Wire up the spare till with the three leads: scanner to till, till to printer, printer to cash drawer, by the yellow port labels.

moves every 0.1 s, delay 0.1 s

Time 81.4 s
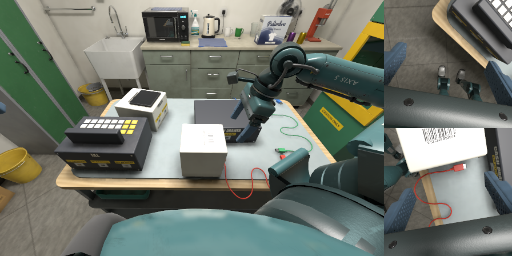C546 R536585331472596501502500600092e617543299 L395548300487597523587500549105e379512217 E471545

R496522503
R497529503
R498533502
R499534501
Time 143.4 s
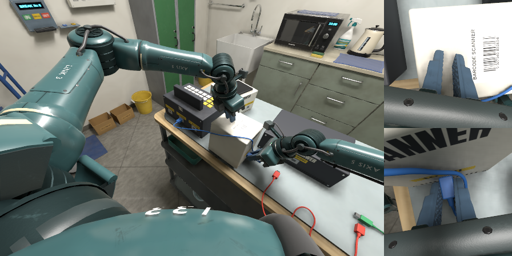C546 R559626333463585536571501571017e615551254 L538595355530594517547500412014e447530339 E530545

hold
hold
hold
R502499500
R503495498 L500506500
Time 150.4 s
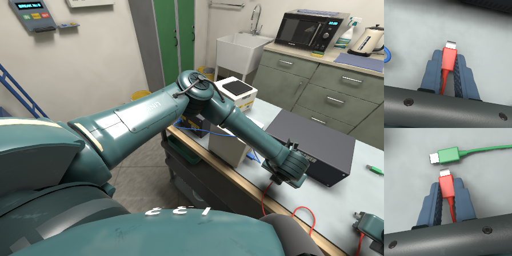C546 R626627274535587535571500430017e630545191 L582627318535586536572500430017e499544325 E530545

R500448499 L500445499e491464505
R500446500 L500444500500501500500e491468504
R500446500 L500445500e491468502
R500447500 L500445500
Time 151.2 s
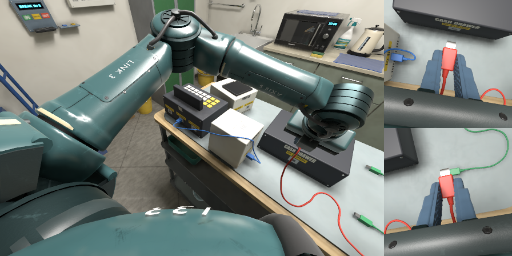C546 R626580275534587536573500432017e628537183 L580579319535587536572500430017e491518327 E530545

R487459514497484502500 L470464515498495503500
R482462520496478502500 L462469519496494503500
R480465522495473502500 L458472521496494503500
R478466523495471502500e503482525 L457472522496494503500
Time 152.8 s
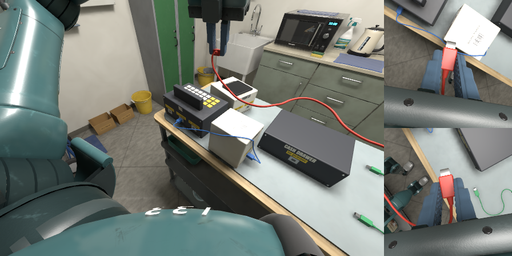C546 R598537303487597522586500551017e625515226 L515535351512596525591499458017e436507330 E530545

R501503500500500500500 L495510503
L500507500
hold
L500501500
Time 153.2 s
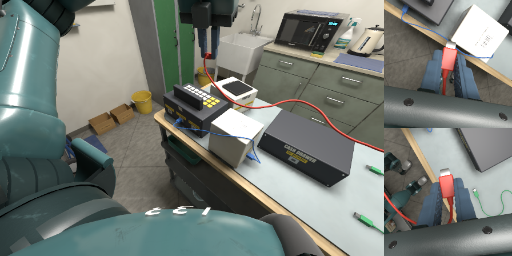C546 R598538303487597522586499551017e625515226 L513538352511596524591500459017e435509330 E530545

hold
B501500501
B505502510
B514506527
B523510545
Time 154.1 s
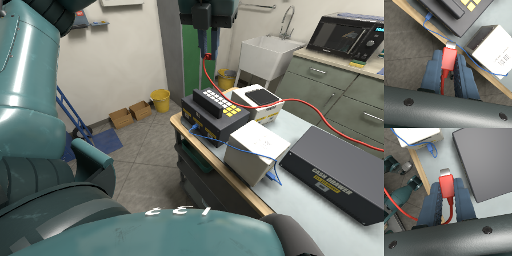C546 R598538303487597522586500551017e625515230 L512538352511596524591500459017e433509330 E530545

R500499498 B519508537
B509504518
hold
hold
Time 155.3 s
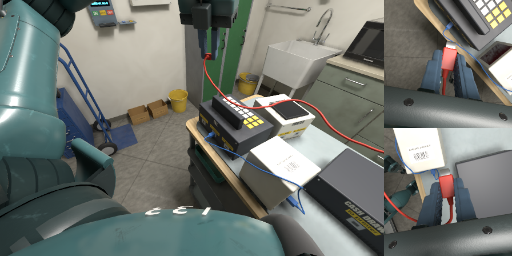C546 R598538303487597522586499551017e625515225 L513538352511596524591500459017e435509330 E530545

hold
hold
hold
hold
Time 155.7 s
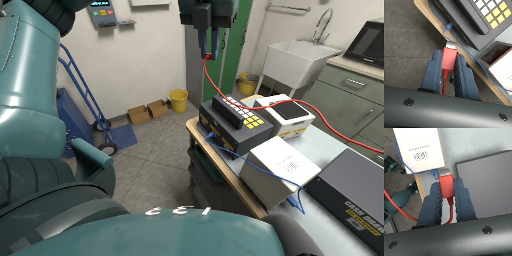C546 R598538303487597522586499551017e625515225 L513538352511596524591500459017e435509330 E530545

hold
hold
R500495500 L500495500
R500491501 L500492499
R500492505500501501500 L502494498501503500500
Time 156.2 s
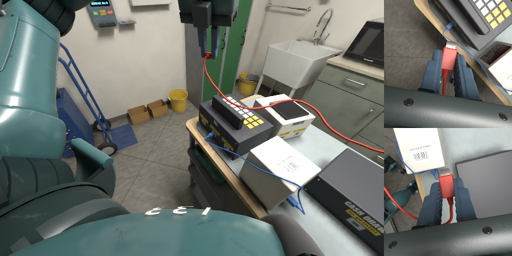C546 R598536303487597522586499551017e625514226 L512536352511596524591500459017e435508330 E530545

R501499511501503501500 L503503496502505499500
R503512519502504501500 L505519494503508498500
R504524526503505501500 L506534493504510498500
R504534530503506502500 L508545492504511498500
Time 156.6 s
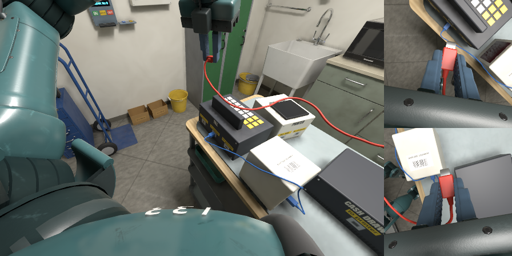C546 R599540310487596525589500546017e624516230 L514543349516595527586500449017e433512331 E530545

R504538531504507502500 L509549491504512497500
R505540531504507501500 L509550490504512497500
R504540531504507501500 L508550490504512497500e491519503
R504540530504506501500 L508549490503512496500
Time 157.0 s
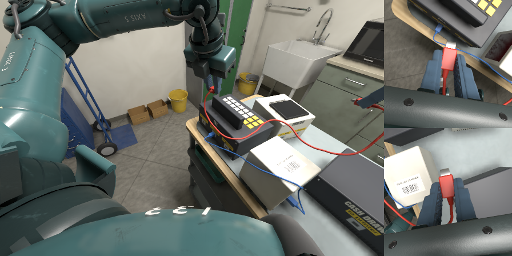C546 R600557323488594531593500537017e624523236 L518564345524592529576500435017e429521333 E530545

R504540528504506501500 L508550490503513496500
R503537522503505501500 L508549490503513496500
R503535516502504501500e499513507 L508550490504512496500
R502525508e500507502 L508549490503512496500
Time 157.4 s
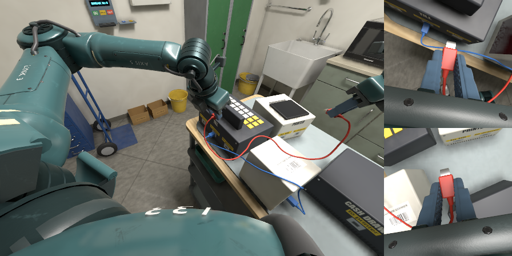C546 R602573333489593535595500530017e623530240 L522586341535589528563500422017e427531334 E530545

R501516502 L508548490503512496500
R500507500 L507544492502509497500
L506542494501507497500e505519502
L507535499501504498500
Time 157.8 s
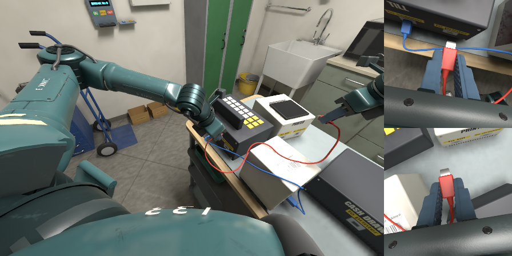C546 R602577334489593536596500530017e623531241 L525607337544586525550500413017e428540335 E530545

L507528502
L507521504
L507516504
L506510503
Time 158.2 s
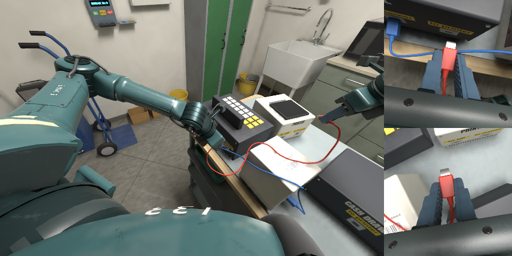C546 R602577334489593536596500530017e623531241 L528615339544586525550500413017e432545336 E530545

L504506502
hold
hold
hold
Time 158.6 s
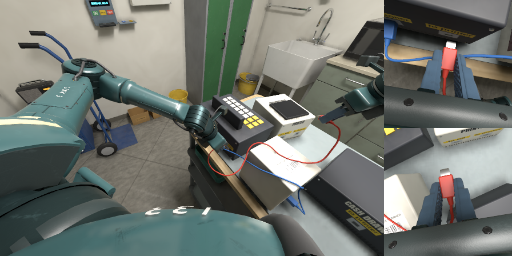C546 R602577334489593536595500530017e623531241 L529617339544586525550500413017e433546337 E530545

L500503501
L501508502500501500500
L502514503
L503519504
L504519504e508508501
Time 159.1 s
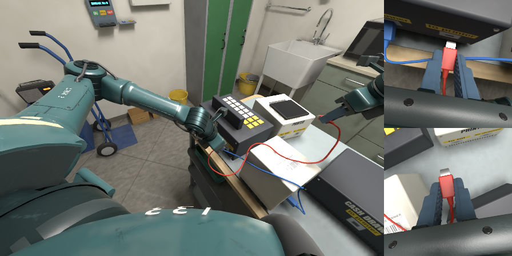C546 R602577334489593536595500530017e623531241 L529621340544586525549500413017e435549337 E530545

L505515504e508506501
L504509503e506503501
L502504503
hold
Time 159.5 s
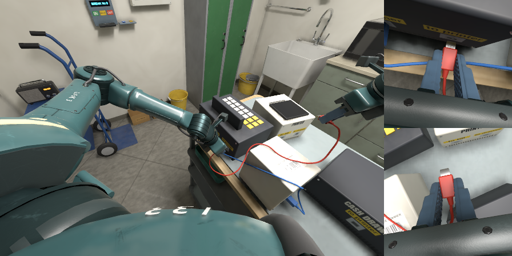C546 R602577334489593536595500530017e623531241 L531626341544586525549500413017e437551337 E530545

hold
hold
L501501501
L502501501
L503501502
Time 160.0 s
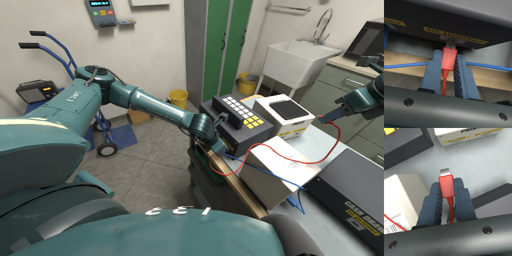C546 R602577334489593536596500530017e623531241 L532626342544586525549500413017e438551337 E530545

L504501502
L504501502
L503500502
L503500502
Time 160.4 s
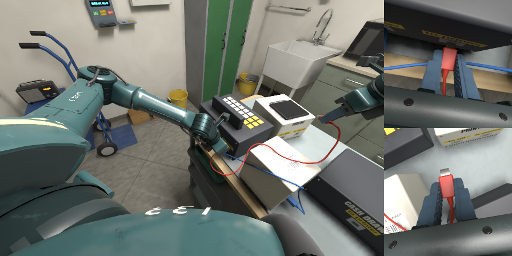C546 R602577334489593536596500530017e623531241 L533627342544586525549500413017e439551338 E530545

hold
hold
L504500503
L506500504501500499500
L508500505501500498500
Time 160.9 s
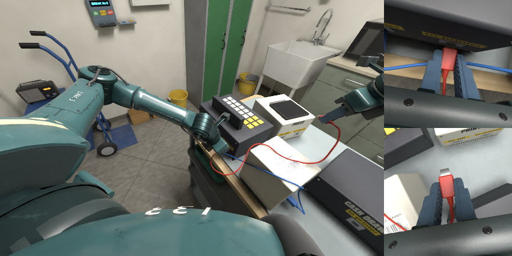C546 R602577334489593536595500530017e624531241 L533627342544587524549500413017e439551338 E530545

L510500506
L511500507502500498500
R501501501 L511500507502500497500
L511500507
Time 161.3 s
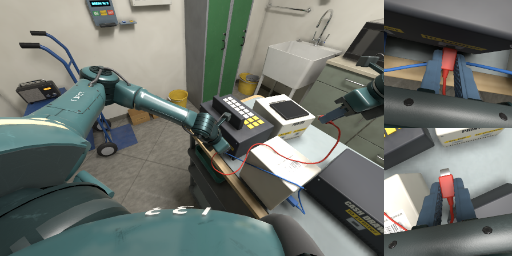C545 R602577334489593536596500530017e624531241 L534627343544586525549500413017e440551338 E530545

hold
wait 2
L505500504501500499500
L503500503
L501500501
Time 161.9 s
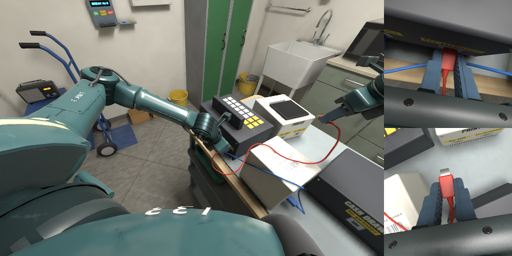C546 R602577334489593536595500530017e623531241 L534627343544586525549500413017e440551338 E530545

L499500500500500500500
L498500500
hold
hold
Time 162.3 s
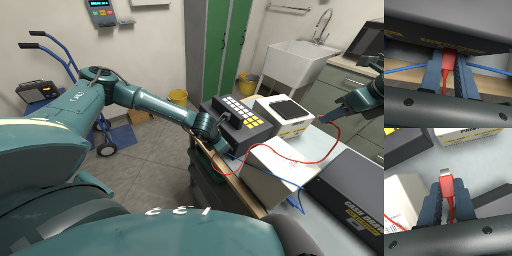C546 R602577334489593536595500530017e623531241 L534627343545586525549500413017e439551338 E530545

E491500
E468500
E436500
E410500
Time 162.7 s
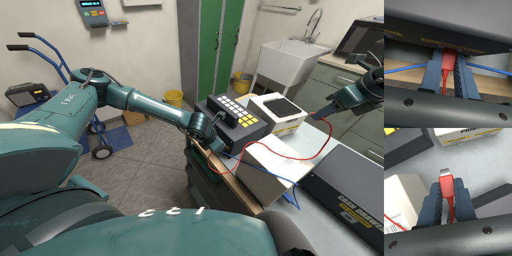C546 R590577344485593534592500540017e621531254 L522627346542586529558500418017e428551330 E524545

E401500
L498500499 E413500
E443500
hold
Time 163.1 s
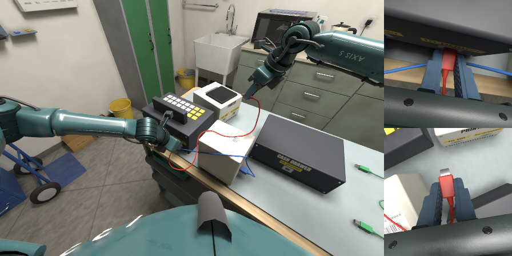C546 R543577368473593527571500570017e604531295 L478627345528586543584500445017e396551296 E502545

hold
hold
hold
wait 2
R500495500 L498500499500500500515
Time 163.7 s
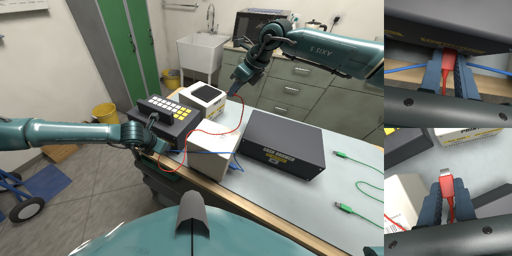C546 R537577369472593525568500573017e602531299 L474627344527586544586500448017e394551292 E500545

R500492501 L498499499
R499495503501500501500 L500495498
R498505506502500501500 L501491498
R498522510503500503500 L499483497
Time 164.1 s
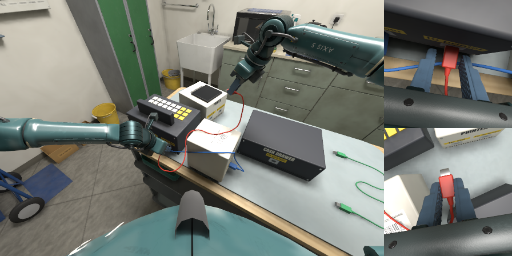C546 R537576371472592527568500573017e601531300 L473625343527586544586500448032e393550292 E500545

R497538513504500504500 L497475496e493484496
R497548515504500504500 L497465496e493477496
R496550515504500504500 L498459496
R496548513504500504500 L499454498
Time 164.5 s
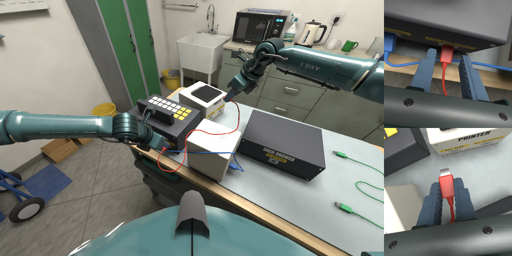C546 R535594377466589531568500573017e600541301 L472610342527586544586500448032e390542290 E500545

R497544511503500503500 L500450501500501500491
R496538508502500502500 L502448507501500500500
R495531507 L504450514502499500483e505475502
R494524507 L508454524503497499500
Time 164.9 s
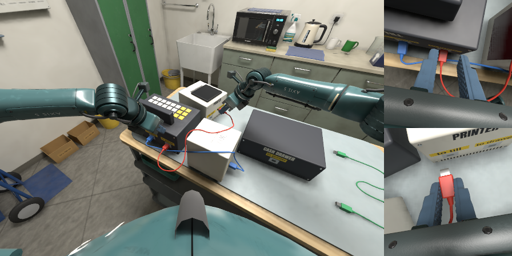C546 R534611380464587534568500573017e597550302 L473589345527585545586500449014e390532289 E500545

R494518507 L510461533504496497500
R495512505 L512473542505495497500
R497507503 L514484548506495497500
L516495552507495496500
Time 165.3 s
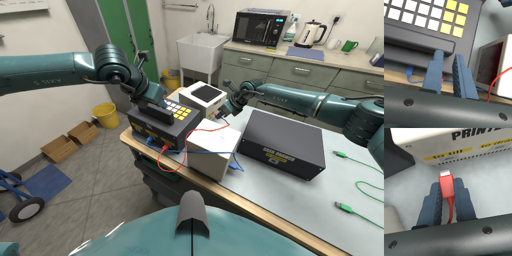C546 R532617382464587534568500573017e594553304 L478577361527581552589500455014e397529295 E500545

L516502554508494496500e528505520
R499500500 L515509555508494497500
L515512555508494497500
L515514554508494497500
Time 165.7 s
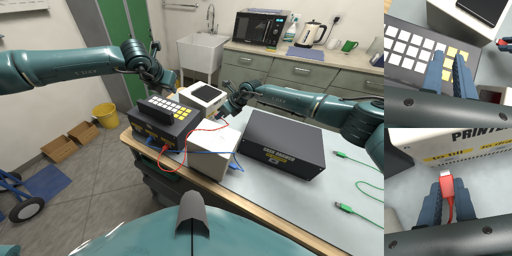C546 R531617382464587534568500573017e593553304 L484579384525574563593500462014e410532304 E500545

L515514553508494497500
L515514553508494497500
L515515551508494497500
L512517544507495498500
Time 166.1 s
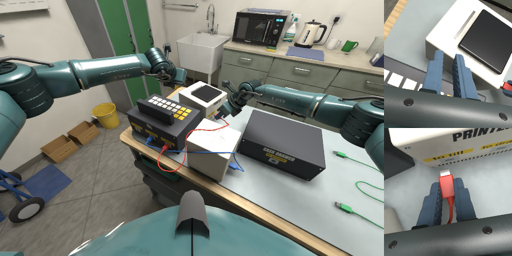C546 R531617382464587534568500573017e593553304 L490584403523567571595500469014e428540310 E500545

L509520533505496499500
L505523520
L502524509502499500500
L500523503
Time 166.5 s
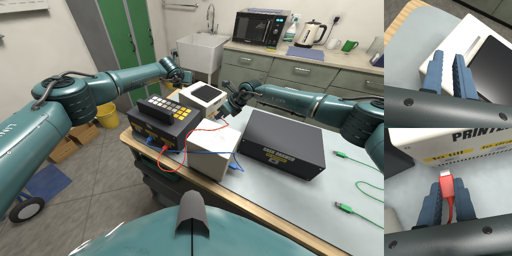C546 R531617382464587534568500573017e593553304 L493593415521562575596500474014e440548312 E500545

L499519501
L500515500
L500511500
L500508500
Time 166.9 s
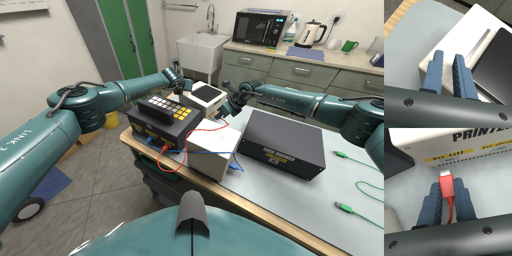C546 R531617382464587534568500573017e593553304 L493600416520562576596500474014e442551311 E500545

L500505500
hold
hold
hold
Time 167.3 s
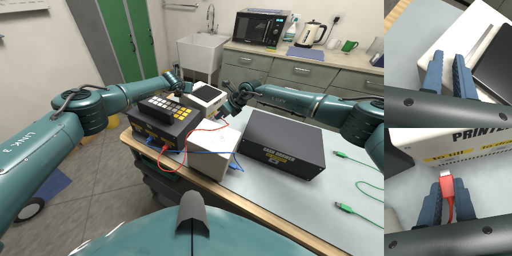C546 R531617382464587534568500573017e593553304 L493602416520562576596501474014e442552311 E500545

R500503502 L499502500
R499508503 L499504500
R498515505501500501500 L500506500
R498519507 L500508500
R498519508
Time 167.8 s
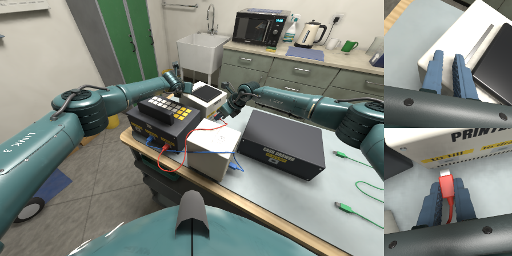C545 R531621384463586535568500573017e591556305 L493602416521561577596501474014e443552312 E500545

R497516508
R497511507
R498504505501500501500
R499502503
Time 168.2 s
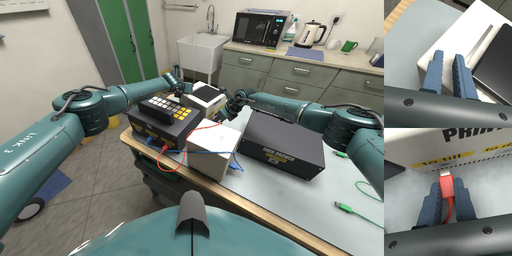C545 R530626387463586535568500573017e587559306 L493602416521560577596501474014e442552312 E500545

hold
hold
hold
R499501502
R499501503
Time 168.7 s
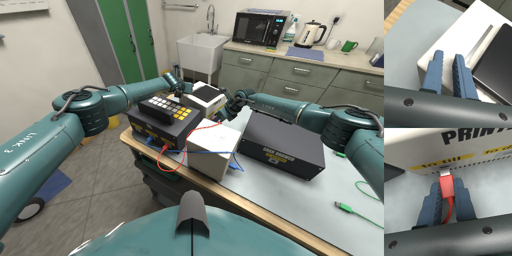C545 R529626387462586535568500573017e587559306 L493602416521560577596501474014e442552312 E500545

R498501504
R497501504
R497501504
R497500504
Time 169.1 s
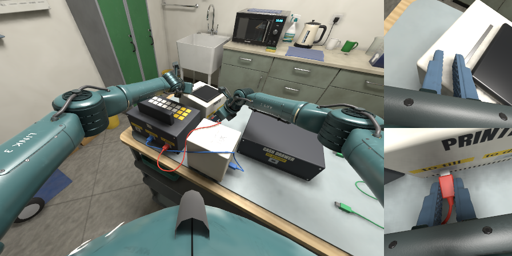C545 R529627388463586535568500573017e585559307 L493602416521560577596501474014e442552312 E500545

hold
hold
R497500504
R496500505501500501500
R493500507
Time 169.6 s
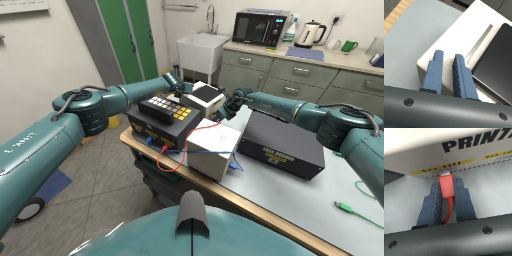C545 R529627388463586535568500573017e585559307 L493602416521560577596501474014e442552312 E500545

R491500509502500502500
R490500510503500502500
R491500510
R491500510
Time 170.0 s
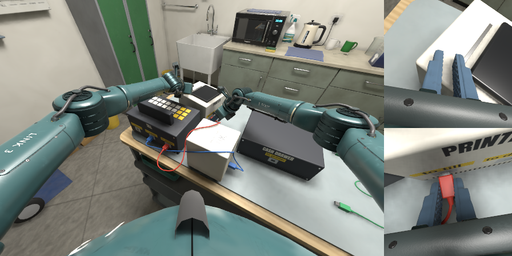C545 R528627389463586535568500573017e583560308 L493602416520560577596501474014e442553312 E500545

hold
hold
hold
R495500505
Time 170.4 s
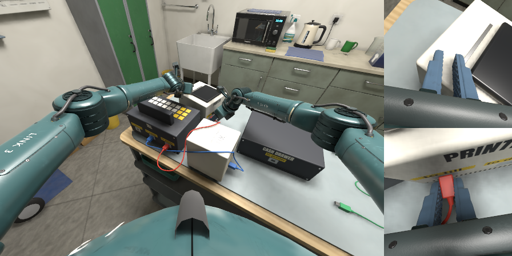C545 R527627390462586535568500573017e582560308 L493602416521560577596501474014e442553312 E500545

R497500503501500501500
R499500501
R501500500500500500500
hold
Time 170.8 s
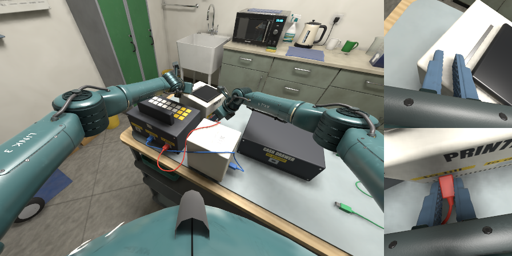C546 R528627389463586535569500573017e584559307 L493602416521560577596501474014e442552311 E500545

R501500500
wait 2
R501500500500500500515 L499505499
L499499499
R502496499 L500489500499500500500
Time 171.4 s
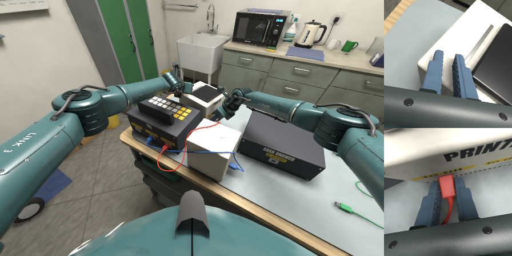C546 R528626389463586535569500573029e584559307 L493602416520561576596501474014e442552311 E500545

R502492498 L500476500e494483502
R503483497 L498466498500499500500
R503476496 L495462494500498500500
R504467496 L488463486497494500500
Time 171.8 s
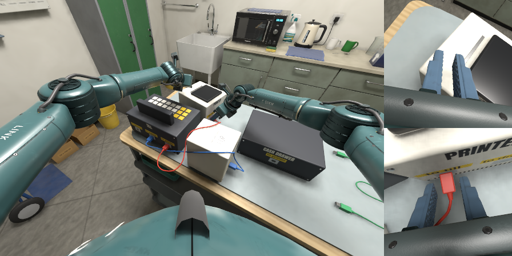C546 R529620388463586535569500573032e587556306 L492589415519561577597501475014e438544312 E500545

R504462493 L482466477494489501500
R507457489499501499500 L475470468491484501500
R511455484498501498500e519471494 L471474461489481501500
R514455479497501497500 L468476459488480500500
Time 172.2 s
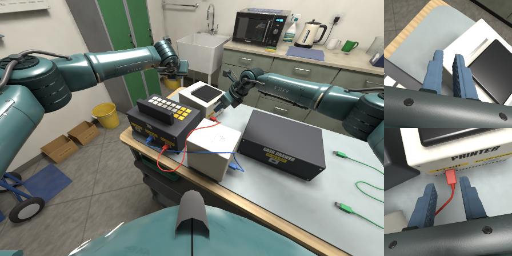C546 R532602383464587535569500572032e595546304 L482576403503569572600500496014e427533310 E500545

R516457474497502496500 L468477458488479499500
R518457472496502496500 L468476457488479499500
R518457471496502496500 L469476457489479498500
R518456472496502497500 L470476458489479497500
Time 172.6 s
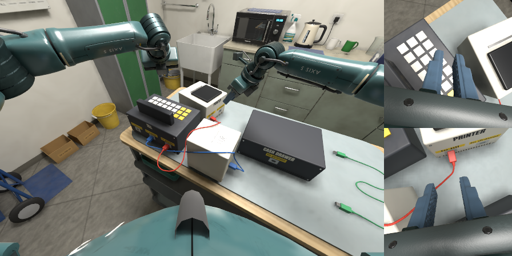C546 R539584372470590532571499570032e604535298 L469565385485580558597499526014e418524305 E500545

R517457472496502497500 L470477458488480496500e483481488
R517457472495502496500 L470476457488480496500
R518457471495502496500 L470475456489479495500
R518456471495502496500 L471475456490479494500
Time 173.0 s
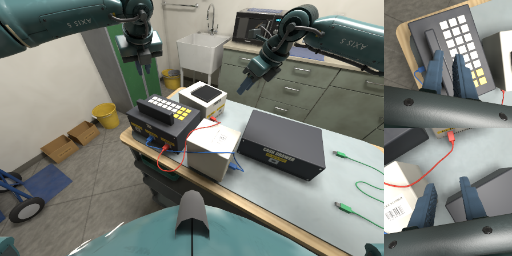C546 R548563359477594527574499567032e611527292 L455553365476589537583499556014e410517300 E500545

R518457471496502497500 L472476457490479494500e480484482
R517458472496502497500 L473477458491480493500e480476476
R516463473496502497500 L475481460492481493500e480473472
R512477479496501497500 L480491468493484494500e483481476
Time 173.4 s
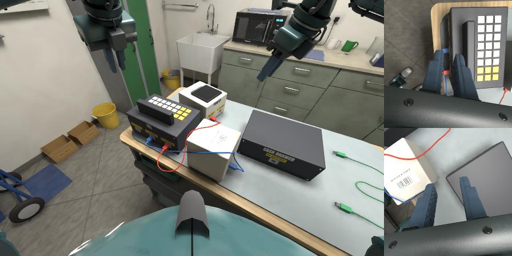C546 R554548348481595523576499565032e614520286 L445545349476595522566499575014e401508290 E500545

R510492486497501498500 L486502478495488495500e486493484
R506505493 L493510488497493497500
R502509497 L497511495
R500507499 L499507499
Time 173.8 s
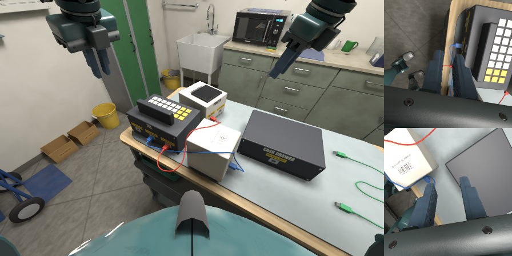C546 R557548344483596521576500565032e616520283 L441548343478596515557500582014e397507285 E500545

hold
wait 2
B499499500
B498498501
B496496502
